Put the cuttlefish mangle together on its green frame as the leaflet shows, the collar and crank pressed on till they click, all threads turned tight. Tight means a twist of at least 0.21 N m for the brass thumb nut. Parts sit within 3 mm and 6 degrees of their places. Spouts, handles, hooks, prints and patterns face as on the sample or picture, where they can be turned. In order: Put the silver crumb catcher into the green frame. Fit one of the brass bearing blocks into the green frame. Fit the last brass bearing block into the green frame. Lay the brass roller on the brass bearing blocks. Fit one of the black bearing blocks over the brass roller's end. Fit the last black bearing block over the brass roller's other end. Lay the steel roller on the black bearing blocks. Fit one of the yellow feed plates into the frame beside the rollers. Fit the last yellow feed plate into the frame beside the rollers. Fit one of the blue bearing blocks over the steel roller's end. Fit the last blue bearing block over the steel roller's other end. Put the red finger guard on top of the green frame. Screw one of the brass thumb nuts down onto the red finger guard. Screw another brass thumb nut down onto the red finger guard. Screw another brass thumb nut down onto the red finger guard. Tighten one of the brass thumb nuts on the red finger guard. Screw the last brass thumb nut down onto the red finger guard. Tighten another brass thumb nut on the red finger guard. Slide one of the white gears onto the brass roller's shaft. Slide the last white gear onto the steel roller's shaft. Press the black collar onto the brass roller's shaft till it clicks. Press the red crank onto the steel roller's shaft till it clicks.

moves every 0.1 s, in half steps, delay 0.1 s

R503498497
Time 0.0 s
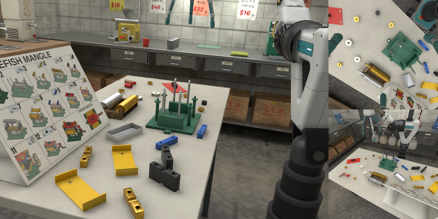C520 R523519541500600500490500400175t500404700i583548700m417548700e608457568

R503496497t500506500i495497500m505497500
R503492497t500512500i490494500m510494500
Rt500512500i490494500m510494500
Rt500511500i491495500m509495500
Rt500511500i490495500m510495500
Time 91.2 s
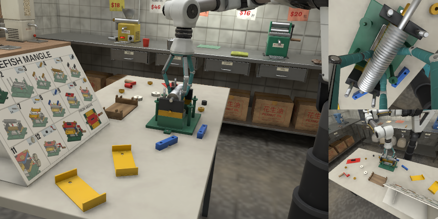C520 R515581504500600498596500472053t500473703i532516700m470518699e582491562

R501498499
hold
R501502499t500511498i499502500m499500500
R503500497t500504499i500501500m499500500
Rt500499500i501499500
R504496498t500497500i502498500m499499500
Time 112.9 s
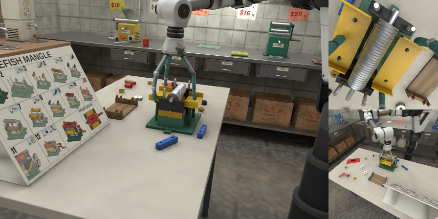C520 R507582505499600500404499528154t500409700i568536699m427538699e575489561

hold
hold
Ri494499501m507499501
Ri500499500m500500501
Rt500499500i501500500m499501500
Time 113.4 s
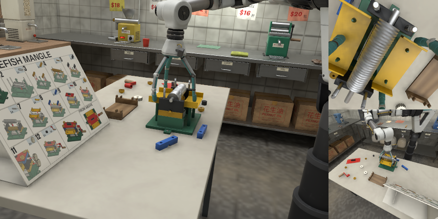C520 R507582505498600500404499528154t500409700i568536699m427538699e575489561

R501496499t500498500i501501500m499501500
R501488499t500497500i502502500m499501500
R501478499m499501500
R504460498t500501500i502502500m499501500
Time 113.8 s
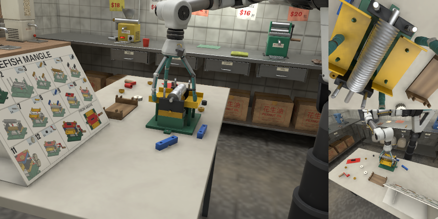C520 R507581505498600500404499528159t500406700i570537699m425540699e575489561

R504446498t500503500i505505500m497504500
R504436498t500503500i507506500m498504500
R503434497t500503500e513506501
R501446496i502502500m501501501e510506501
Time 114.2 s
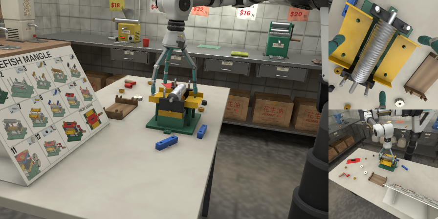C520 R507572505498600500404498528166t500409700i577543699m422544699e577489561

R503462497e506506500
R501480499
hold
hold
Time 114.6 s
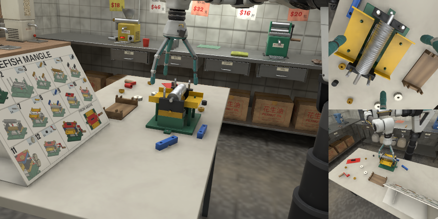C520 R507566505498600500404499528165t500411700i578544699m423544700e577489561

hold
R503488497t500505500i494497500m504498500
R503478494t500510500i490494500m509495500
R502462477500504500500t500511500i489494500m510495500
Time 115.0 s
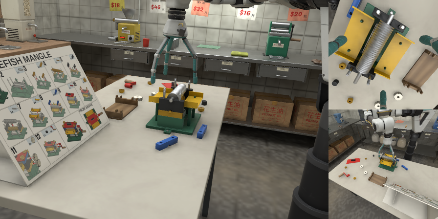C520 R507565505498600500404499528153t500417700i571541699m428542700e577489561

R501452457500508500500t500511500i489494500m509495500
R500448424500512500500t500511499i489494500m509495499
R499448398500516500500t500511500i489494500m509494500
R498452376501522499500t500511500i489494500m510494500
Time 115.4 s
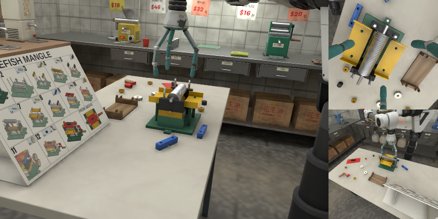C520 R507557494498600500406499534122t500432699i557533699m440535699e568485559

R499464366500526497500t500512500i489494500m511494500
R499494366499528499500t500511500i489494500m510494500e395458446
R499530371499530499500t500512500i489494500m510494500e397464437
R500570391500530500500t500512500i490494500m511494500
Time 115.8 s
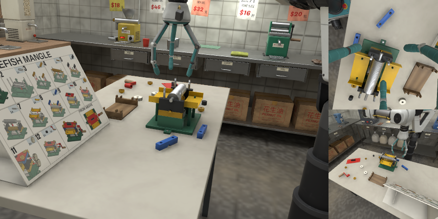C520 R506555470500600500413499550091t500447700i543525699m453527699e547477548

R501598411500528500500t500512500i496497500m510494500
R502614433497524500500t500505500i496497500m504498500
R502616448497520500500t500504500i497498500m504497500
R504604463497516500500t500505499i493497499m506497499
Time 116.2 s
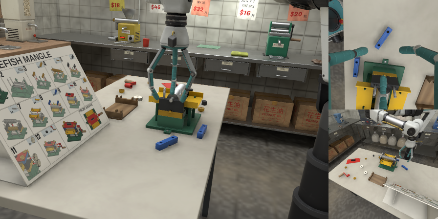C520 R506574456500600501422500563072t500458700i536521699m462522699e533479537

R503590473499512501500t500515498i482490497m518489497e471528473
R502578483t500503500i497498500m503498500e480524484
R503570491499504501500t500495501i506503501m495503501e487524485
R503552494t500491501e493518493
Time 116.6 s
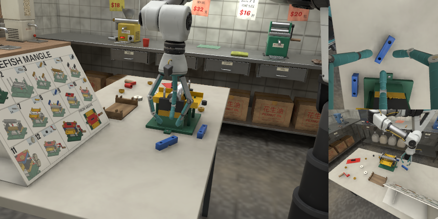C520 R506590453500600500426500567058t500464699i530517699m469518699e527483532

R503536497
R501518499
R501506499
hold
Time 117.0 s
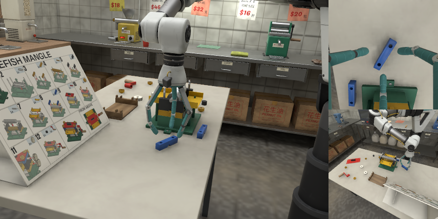C520 R506595453500600500426500567068t500460699i535520699m465520699e526485531

hold
R503506500
R501516499
R501528499
R501536499
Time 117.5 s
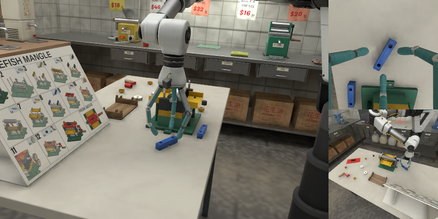C520 R506597453500600500426500567068t500460699i535520699m465520699e526486530

R503534500
R503528500
R503516500
hold
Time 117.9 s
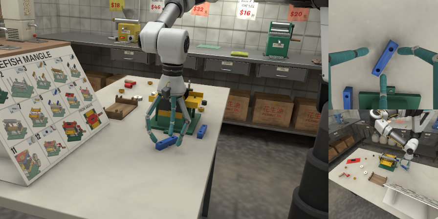C520 R506603453500600500426500567068t500460699i535520699m465520699e525489529

hold
hold
Rt500514500i496498500m504498500
Rt500514501
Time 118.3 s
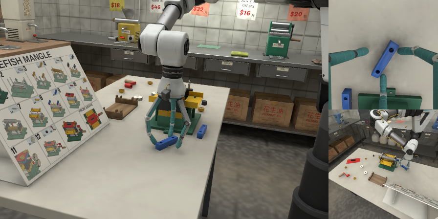C520 R506603453500600500426500567064t500463700i534520699m466520699e525489529

Rt500514501
Rt500514500
Rt500516499
Rt500516498
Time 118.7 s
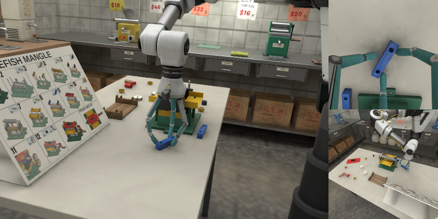C520 R506603453500600500426500567045t500485700i531518699m469518699e525489529

Rt500514498
Rt500515496
Rt500518495i500497501m501497501
Rt500520493i500494500m501493500
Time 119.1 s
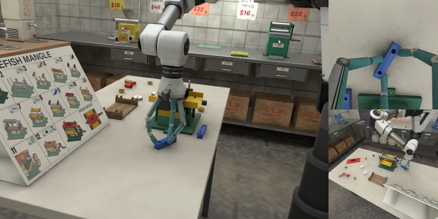C520 R506603453500600500426500567041t500496699i531522700m469522700e525489529

Rt500520492i500489500m501488500
Rt500520490i499484499m502483498
Ri499479498m502478497
Ri497478497m504477496
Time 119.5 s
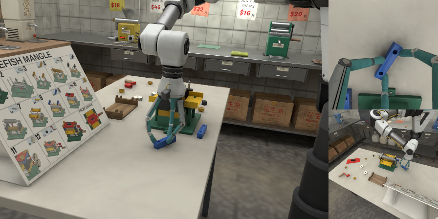C520 R506603453500600500426500567040t500497698i531522700m469522700e525489529

R503488497
R503474500
R503450503500506500500
R503428511500516500500
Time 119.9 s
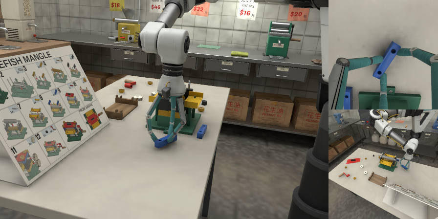C520 R506600453500600500427500568040t500494699i531519700m469519699e526487530

R505404530500538500500
R505388548500558500500
R508380565501578499500e582468573
R508376573501590499500e591472573
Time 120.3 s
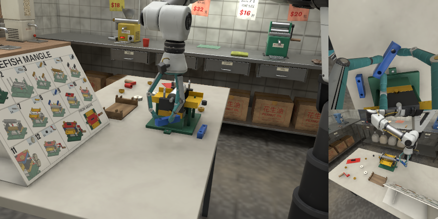C520 R506581461500600499452500587040t500494699i531519700m469519699e536482540

R510380577501594499500
R510392580501594499500
R509424582503582500500
R507460578503568500500
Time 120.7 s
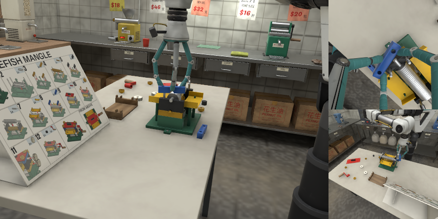C520 R507562476500600499507501600040t500494699i531519700m469519699e552480552

R506494555501544499500
R504510531500524500500
R505512510
hold
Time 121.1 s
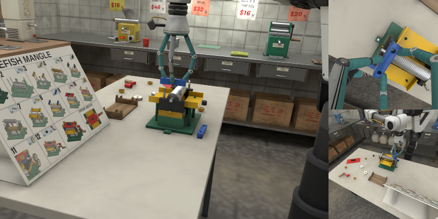C520 R508563484500600499527501596040t500494699i531519700m469519699e559483555

R503500497
hold
hold
R503502497504500501500
R501508496507498501500
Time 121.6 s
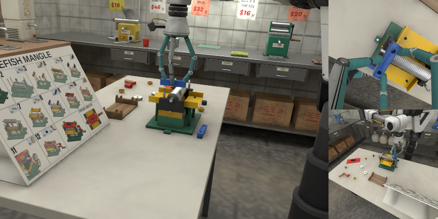C520 R508563484500600500527500596040t500494699i531519700m469519699e559483555

R503514494508498500500
R503518494
R501518496504500498500
R503514497
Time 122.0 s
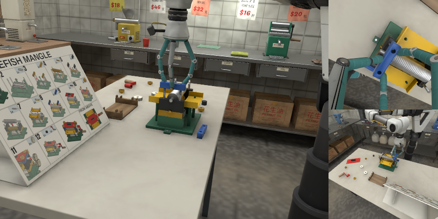C520 R508567483500600504526496596040t500494699i531519700m469519699e556482553

hold
hold
hold
R498504496503500494500
R494510495508500488500
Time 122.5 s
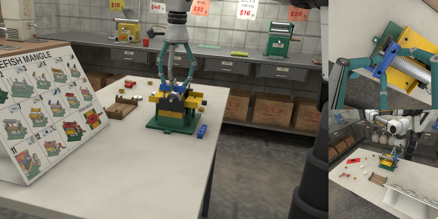C520 R508568483501600505526495596040t500494699i531519700m469519699e554482553

R494518495508500488500
R498520496
hold
R501506499
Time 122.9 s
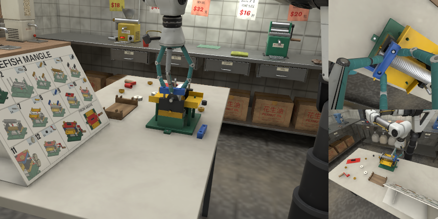C520 R508571483507599508526490596040t500494699i531519700m468519699e549482550

R500500497
hold
hold
R501504499499500504500
R503510497496500507500
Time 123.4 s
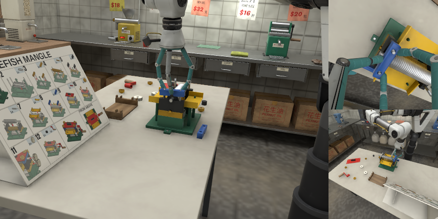C520 R508572483507599508526490596040t500494699i531519700m468519699e549482550

R504514498493500510500
R504514498493500510500
R504510498
R503504497499500504500
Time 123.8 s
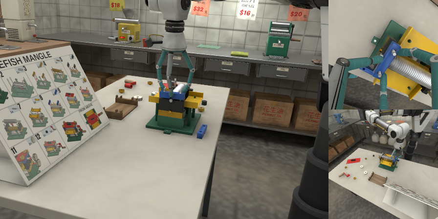C520 R508575483502600505526495596040t500494699i531519700m468519699e553483552

hold
hold
hold
Rt500502499i500499500m500499500
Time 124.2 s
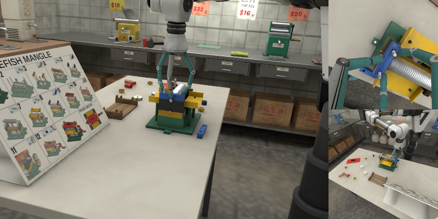C520 R508575483500600505526495596042t500493699i531521700m468521700e554484552

R503496497t500501500i499500500m500500501
Rt500499500i501500500m499500500
R501494499t500499500i502499500m498499500
R503486497t500498500i503500500m497500500
R507474498500502500500t500498500i504500500m497500500
R523454496499512501500t500487500i509503500m492503500
R544444497499526501500t500477500i512505499m487506499
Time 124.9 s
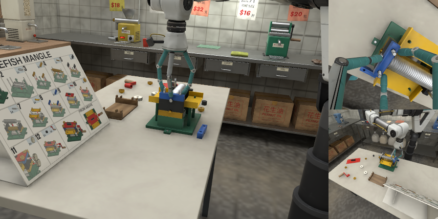C520 R508572483500600505527495596048t500490699i535521700m465521700e555483553

R582458494499552501500t500470500i514507500m486508500
R613488493499574501500t500479500i509505500m491505500
R624530492497592503500t500489500i503501500m497501500
R620566494497598503500i498499500m501499500
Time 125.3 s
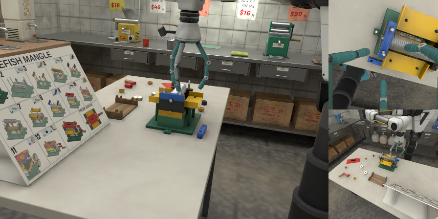C520 R523567482500600503558497582091t500458700i549529700m451529700e566485558

R610590493496598502500i497498500m503498500e567526519
R596600493496592502500i496498500m504498500e553522514
R575596493497574500500i496498500m504498500e531516507
R554584495497552500500i496498500m504498500e509508503
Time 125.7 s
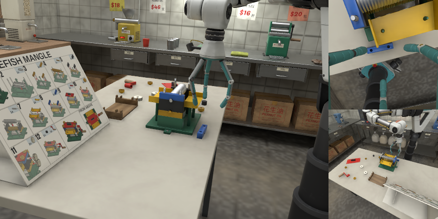C520 R541583481499600501593500536087t500456700i545526700m454527700e573489560

R528562496499528499500i496498500m504498500
R514544497i496497500m504497500
R504522498500504500500i496497500m504497500
Rm504498500
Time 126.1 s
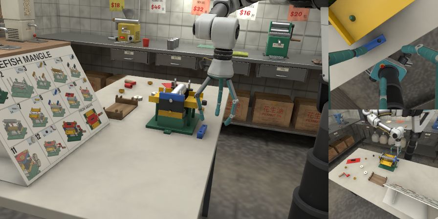C520 R546594481500600500598500519079t500456700i540523700m459524700e570489559

R501500499
hold
hold
hold
R501506499
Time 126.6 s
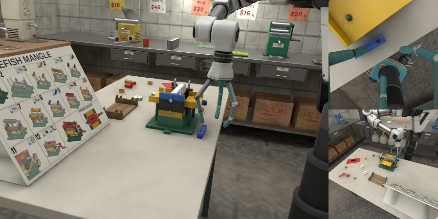C520 R546595481500600500598500518076t500456700i539522700m462522700e570489559

R501516499
R501526499
R503530497
R510524490
